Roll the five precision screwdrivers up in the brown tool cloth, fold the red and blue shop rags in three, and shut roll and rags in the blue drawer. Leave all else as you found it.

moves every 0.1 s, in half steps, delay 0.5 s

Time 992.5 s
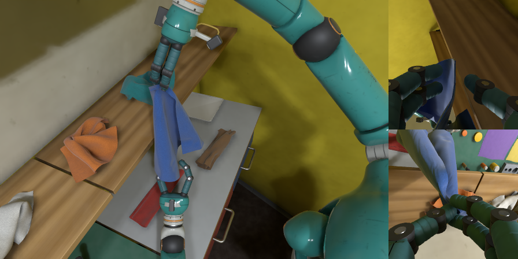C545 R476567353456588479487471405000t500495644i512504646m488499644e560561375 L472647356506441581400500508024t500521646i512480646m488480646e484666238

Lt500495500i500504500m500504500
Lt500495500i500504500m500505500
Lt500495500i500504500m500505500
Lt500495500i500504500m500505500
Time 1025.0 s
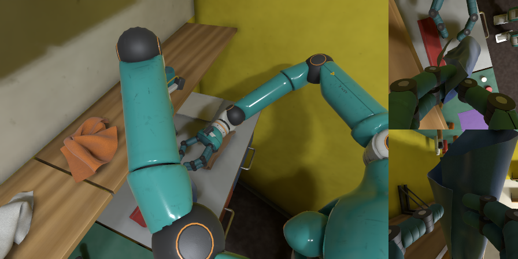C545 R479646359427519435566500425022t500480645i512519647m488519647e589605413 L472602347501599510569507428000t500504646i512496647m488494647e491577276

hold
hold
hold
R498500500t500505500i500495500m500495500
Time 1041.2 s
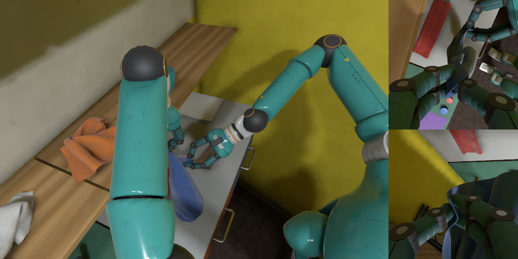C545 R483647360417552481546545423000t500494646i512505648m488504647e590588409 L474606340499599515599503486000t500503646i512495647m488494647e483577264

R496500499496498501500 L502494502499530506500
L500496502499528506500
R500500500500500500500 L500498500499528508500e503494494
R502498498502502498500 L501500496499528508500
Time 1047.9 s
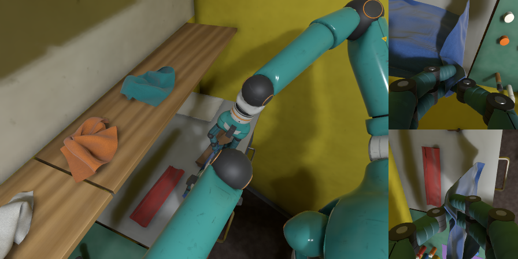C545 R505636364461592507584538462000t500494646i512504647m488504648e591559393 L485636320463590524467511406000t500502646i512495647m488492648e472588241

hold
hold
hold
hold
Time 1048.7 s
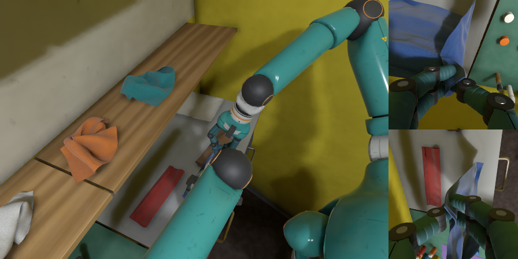C545 R505636364461592507584538462000t500494646i512504647m488504648e591559393 L485636320463590524467511406000t500502646i512495647m488492649e472588241

hold
hold
hold
hold
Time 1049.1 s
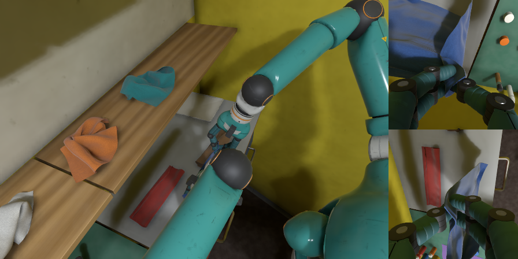C545 R505636364461592507584538462000t500494646i512504647m488504648e591559393 L485636320463590524467511406000t500502646i512495647m488492649e472588241

hold
hold
hold
hold
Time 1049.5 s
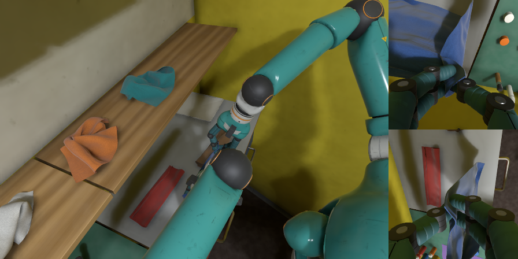C545 R505636364461592507584538462000t500494646i512504647m488504648e591559393 L485636320463590524467511406000t500502646i512495647m488492649e472588241

R506510499503500505500 L501510492497502506500e502494498
R509520493506500511500 L506520489496508512500
R512530486509502518500 L510528487497514516500
R513538482509502520500 L512536486497518520500
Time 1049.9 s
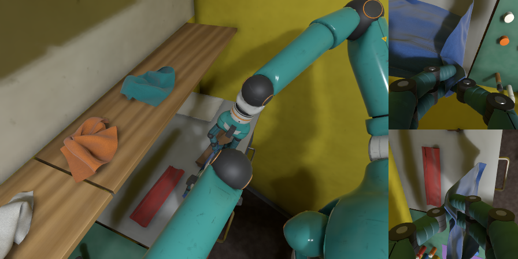C545 R505636364461592507584538462000t500494646i512504647m488504648e591559393 L485636320463590524467511406000t500502646i512495647m488492649e472588241

R511542482511500522500e487496494 L512540486494520523500
R506542487510500524500e478504499 L509538491496518524500
R496540499510500526500 L500536500500514526500
R486538510510500526500 L488534510502512527500
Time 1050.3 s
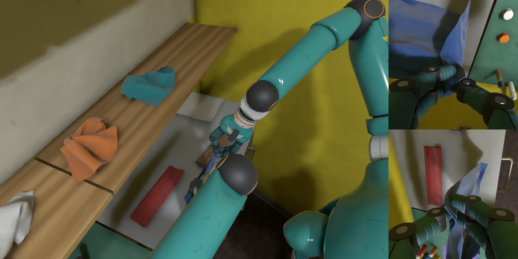C545 R506639363456589509582544463000t500494646i512504647m488504648e592559393 L486639319459588524462508408000t500502646i512495647m488492648e473588241

R477532517509500522500 L481530519502510525500
R470526522507500517500 L474528522503506521500e503504519
R468524525506500513500 L470526524503504517500e505494517
R468522525506500513500 L468522525504502515500e504496515
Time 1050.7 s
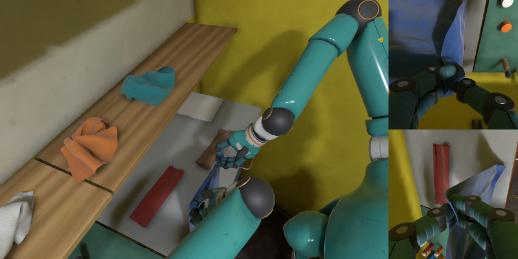C545 R507647360442580516573560467000t500495646i512504647m488504648e589559392 L488646317449581529449498414000t500502646i512495647m488492648e472590242

R470528524505500509500 L468528523502502511500e501502516
R468528521503500507500 L468528523503502509500e504494515
R470532522501500504500 L468530521503502507500e505490517
R470530522501500504500 L470530522e509488520
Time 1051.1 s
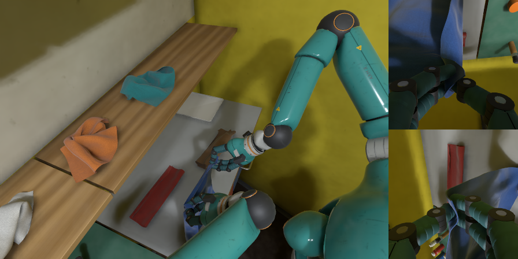C545 R502653364431569521563572471000t500495646i512504647m488504648e582566396 L483653321438570534445491417000t500502646i512495647m488492648e472593247

R470532522501500504500 L470532522499502504500e509492522
R471528520501500504500 L470530522501502506500e510492524
R473534518 L471534520e510494526
R473536516 L471534518e508498524
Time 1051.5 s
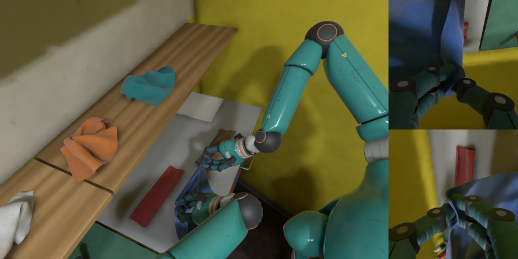C545 R495659369427564523559576473000t500495646i512504647m488504648e577573398 L476658326433565536444488418000t500502646i512495647m488492648e473593250

R473536516 L473536516e505508519
R473534516 L473534516e505508521
R473536516 L473536516e506506523
R475538518 L473538518e503516521
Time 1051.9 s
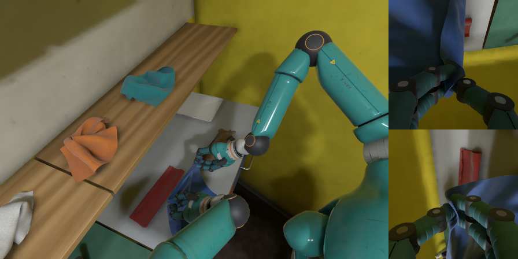C545 R489666373425562523557578474000t500495646i512504647m488504648e573580400 L470665331431562537444487418000t500502646i512495647m488492648e474591255

R475534514 L475536516
R480540513 L478544511
R482542511 L480544511
R482540511 L480540511
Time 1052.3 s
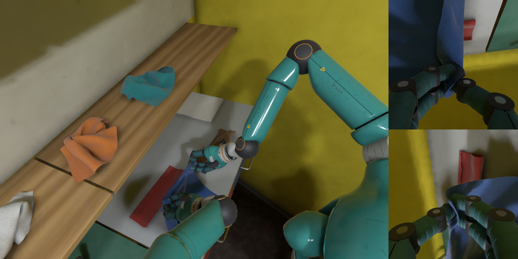C545 R483674377425562523557578474000t500495646i512504647m488504648e569586400 L464673335431562537444487418000t500502646i512495647m488492648e476591260

R485532508 L484532510
R489522506 L489524506
R495510503 L493510503
L498504500
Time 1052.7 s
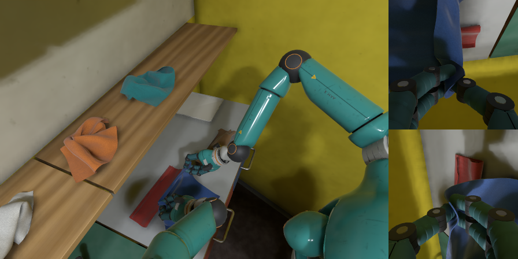C545 R478682380425562523557578474000t500495646i512504647m488504648e564593400 L459682338431562537444487418000t500502646i512495647m488492648e476596263

hold
hold
hold
hold
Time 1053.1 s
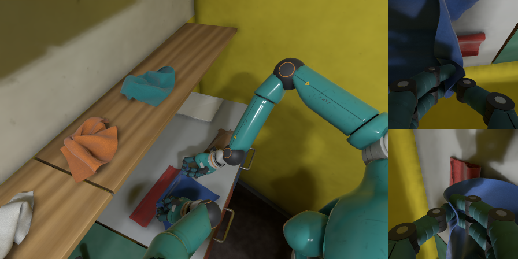C545 R475688382425562523557578474000t500495646i512504647m488504648e562599400 L455688340431562537444487418000t500502646i512495647m488492648e475602265

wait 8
R500490498 L500496498495502503500
R503480496 L501490496489506508500e514474516
R507468495 L503486496484512514500e522458526
R509462493 L505482495479514515500e523460524
R509462491 L503484492477514515500e518470517
R509460491 L501482492479514517500e514472514
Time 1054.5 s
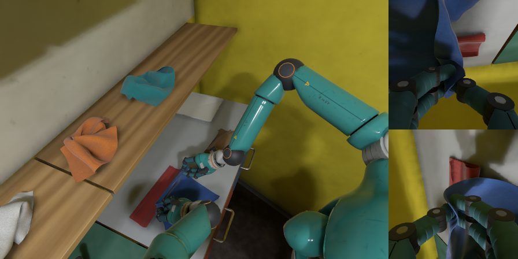C545 R475688382425562523557578474000t500495646i512504647m488504648e561599400 L455688339431562537444487418000t500502646i512495647m488492648e475602265

R513462492 L501482492479516517500
R518464491500500498500 L503484492477516517500
R518460491498500498500 L501480494479514517500
R518462489499500496500e516458490 L503482492479514517500
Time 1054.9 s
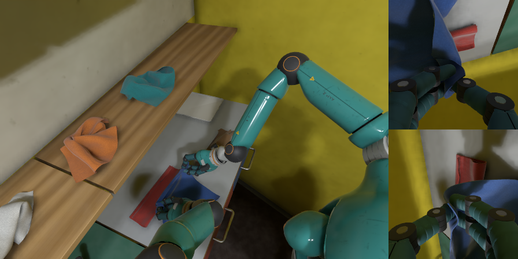C545 R476681380425562523557578474000t500495646i512504647m488504648e563594399 L456685338429560536439471426000t500502646i512495647m488492648e479596269

R518464491e516460490 L504480490479514515500
R518462491498500498500 L506476487480512513500e525462510
R520464491 L513468484484508510500e533450511
R522462491499502496500 L517458480489506506500e536440506
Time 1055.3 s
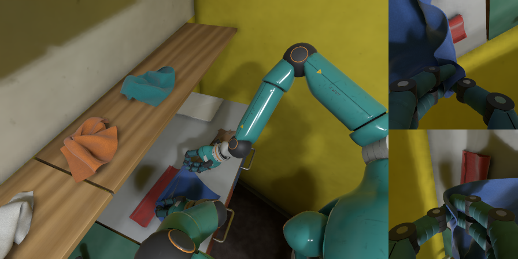C545 R479673378426563523557578474000t500495646i512504647m488504648e566587399 L456681337426557535435453440000t500501645i512495647m488492648e482590272

R524468490 L520456479489506504500e538438500
R524468490499500496500 L518452478489504504500e543436499
R526466490499500496500 L518450478491504505500e549436498
R530474489497500493500 L522458477491504503500e549442498
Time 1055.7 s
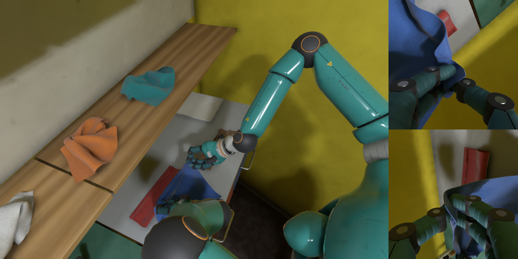C545 R483665375427564522559576473000t500495646i512504647m488505648e570579397 L458675335424554536435439454000t500501645i512495647m488492648e486583275

R530470489497500493500 L524456477493502503500e544446491
R530474489497502493500 L530462476e534456487
R528472488497502493500 L532462477e529460482
R530472489497500493500e533482499 L532464477e529462480
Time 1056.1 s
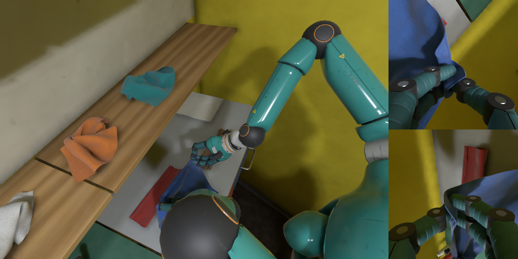C545 R487658372429567522561574472000t500495646i512504647m488505648e574572396 L462665332423554536436434462000t500501645i512495647m488492648e495570275

R530470487497500493500e536490506 L532462477e530462478
R532474487497500493500e532490503 L534464475e532462477
R532480487497502491500 L536468475499498496500e530466476
R532478487497502491500 L536468475501496494500e531464472
